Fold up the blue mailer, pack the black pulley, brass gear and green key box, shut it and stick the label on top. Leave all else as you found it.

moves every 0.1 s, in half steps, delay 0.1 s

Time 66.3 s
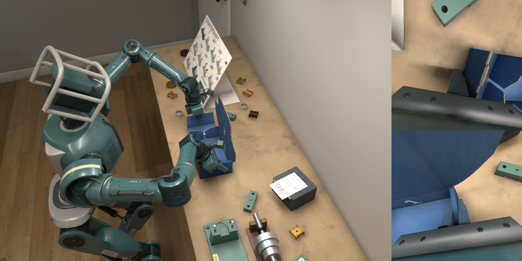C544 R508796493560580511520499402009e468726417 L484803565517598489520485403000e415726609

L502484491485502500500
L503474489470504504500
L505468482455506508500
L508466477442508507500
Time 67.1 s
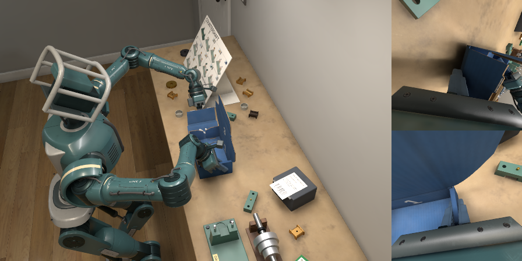C544 R508796493560580511519499402009e468726417 L487793556516577438516436424000e409737614

L532482458489472468500
L523490471496478478500
hold
hold
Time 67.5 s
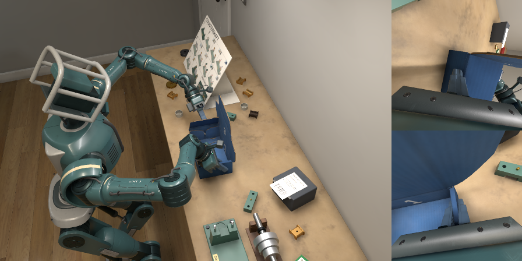C544 R508796493560580511519499402009e468726417 L491789548537567436514428432000e405739617

hold
hold
hold
Le500504500
Le499524502
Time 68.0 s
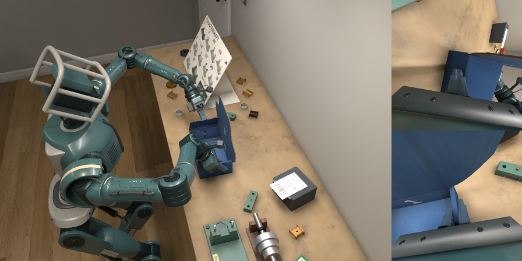C544 R508796493560580511519499402009e468726417 L491789548537567436514428432000e405739617

Le495538505
Re504504505 Le495538504
Le496536501
L502500499e494538502
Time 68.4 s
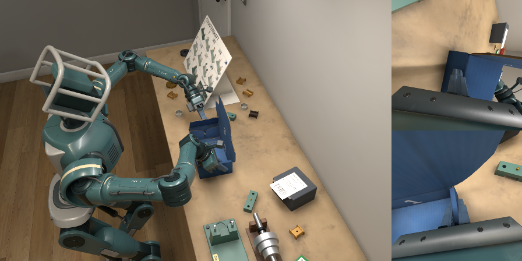C544 R508796493560580511519499402009e468726417 L491789548537567436514428432000e404747617

Le498540499
L503502503499496498540e492540500
L504502514494492491540e479534506
L504502524491488488540
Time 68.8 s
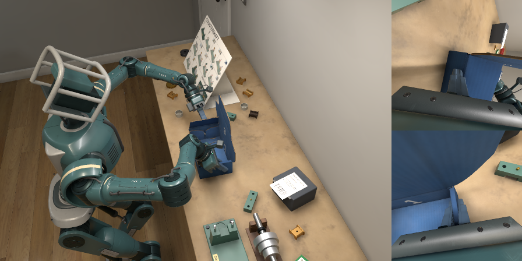C544 R508796493560580511519499402009e468726417 L492789549539567437514428432002e402755618

L505500528488486487539
L508494521485484483500
L510484508483480482500
L516472491484478479500
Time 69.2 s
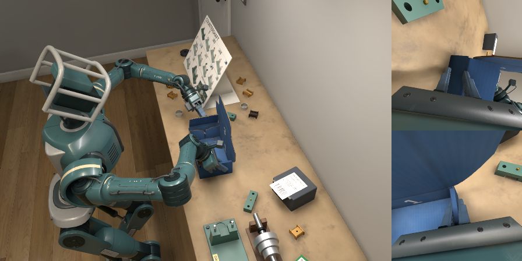C544 R508796493560580511519499402009e468726417 L492789553551558436513421439033e396757620

L518478474493478483500
L519490464505482488500
L520504459526488495500
L520518466539488500500
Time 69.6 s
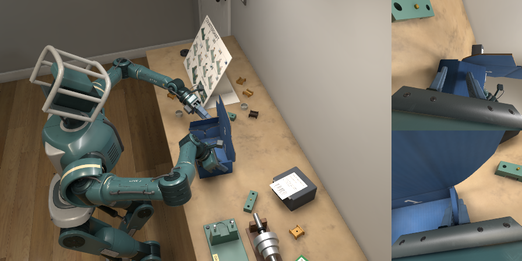C544 R508796494560580510519499402009e468726417 L495784549567547442511417445046e395755620

L516530475544490503500
L512538482545494504500
L508538490550498509500
L505530495558500513500e564476462
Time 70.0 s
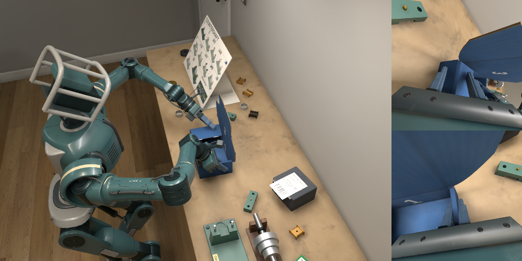C544 R508796494560580510519499402009e468726417 L498789543569564466516441421046e409753614

L504524499559500513500e565464457
L502520499559498513500
L501520502559498513500
L501518504555500512500
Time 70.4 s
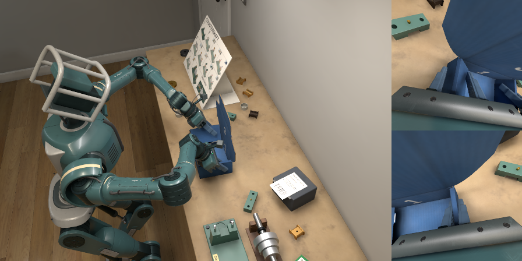C544 R508796494560580510519499402009e468726417 L499793542563577492519474405046e420747607

L501512504536500509500
hold
L501502502502500501500
hold
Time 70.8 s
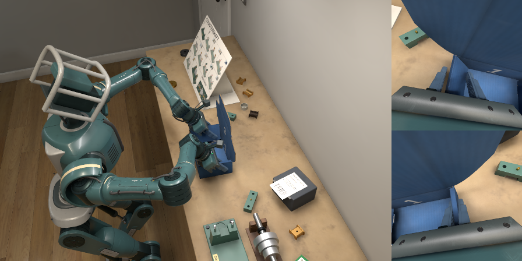C544 R508796494560580510519499402009e468726417 L499795543559580513520502402046e428744600

hold
L502502508500500500460
L499502513500500500460
L498502517500500500460
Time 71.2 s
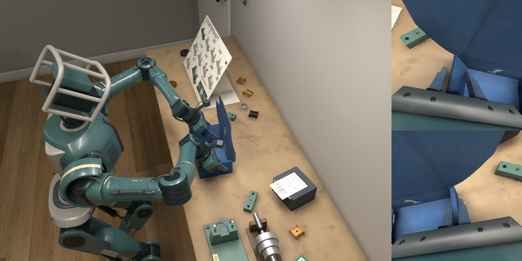C544 R508796494560579511519499402009e468726417 L498795544559580513520502402036e427744600

L500502515500500500464
L501500512
L503500512
hold
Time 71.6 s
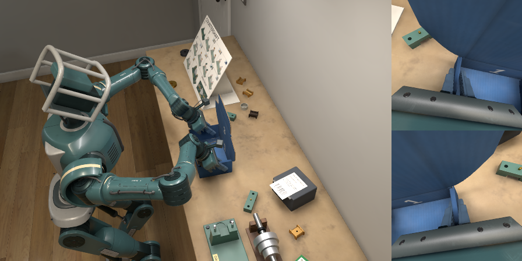C544 R508796494560579511520499402009e468726418 L498795545559580512519501402012e426744602

hold
L503502503
hold
hold
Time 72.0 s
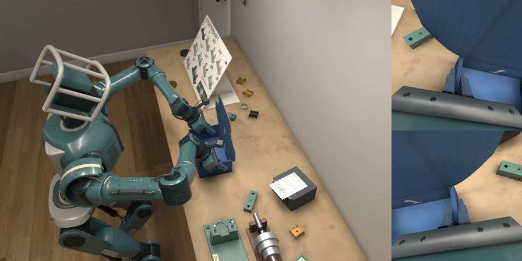C544 R508796494560579511520499402009e468726418 L498795546559580512519501402009e426744602

hold
hold
hold
hold
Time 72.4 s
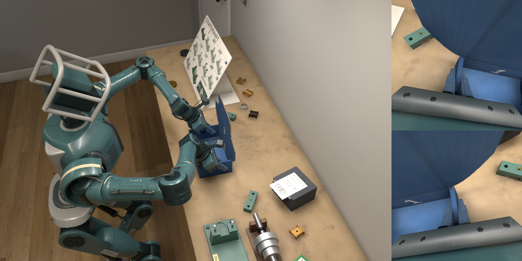C544 R508796494560579511520499402009e468726418 L498795546559580512519501402009e426744602

hold
hold
L502512501500498500506
L502522501
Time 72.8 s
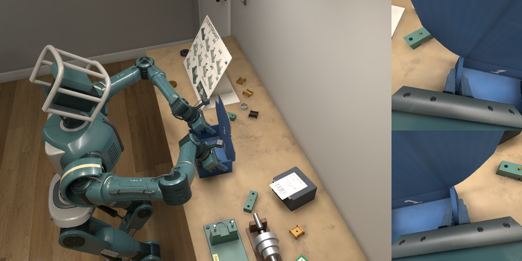C544 R508796494560579511519499402009e468726418 L498795546559580512519501402009e426744602

L502530501
L502540501
L502546501
L502552501e505512495
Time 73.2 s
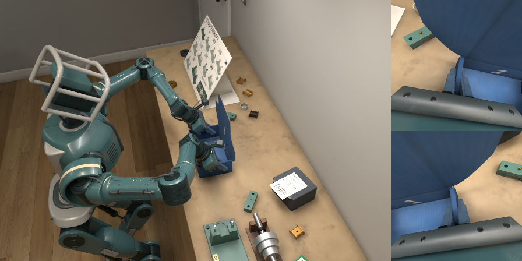C544 R508796494560579511519499402009e468726418 L498796546560579513520501402009e426745602

Le505510495
L502546501
hold
hold
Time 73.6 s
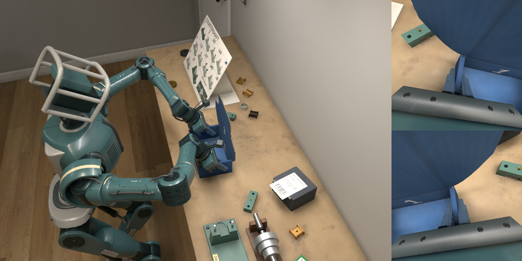C544 R508796494560579511519499402009e468726418 L498797546558580513520501402010e426744601

L504542501502500499510
L504542501502500499505
L504538501
hold
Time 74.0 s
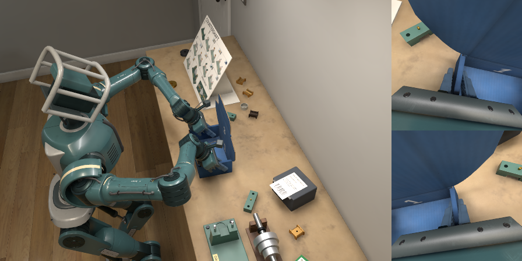C544 R508796494560579511519499402009e468726417 L497798546556582512519501402020e426744601

hold
hold
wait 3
L507522502
L507510502
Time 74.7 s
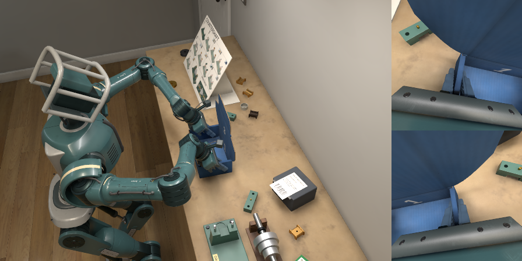C544 R508796494560579511519499402009e468726417 L497798546555583512519501402014e426744601

L507496502
L507488502
L506488500
hold
